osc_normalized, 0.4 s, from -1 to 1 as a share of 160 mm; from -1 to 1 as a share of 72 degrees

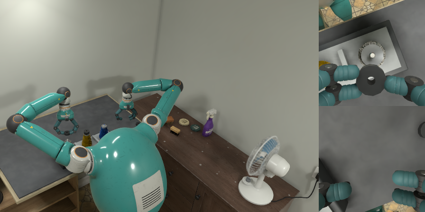R 328 -257 113, 0 1 -100, -39 -92 -1, 43, tips 0 -31 129, 12 30 130, -12 30 131. L 343 142 168, -28 12 -95, 41 91 0, 23, tips 0 21 129, 12 -21 130, -12 -18 130. Base. Camera -915 769 1323, 57 -61 -56, -67 -73 11

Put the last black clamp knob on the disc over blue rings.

[0.020, -0.549, -0.264, -0.004, -0.001, 0.486, 0.32, 0.000, 0.000, 0.000, 0.000, 0.000, 0.000, 0.000, 0.000, 0.000, 0.000, 0.000, 0.000, 0.000, 0.000, 0.000, 0.87, 0.000, 0.000, 0.000, 0.000, 0.000, 0.000, 0.000, 0.000, 0.000, 0.000, 0.000, 0.000]
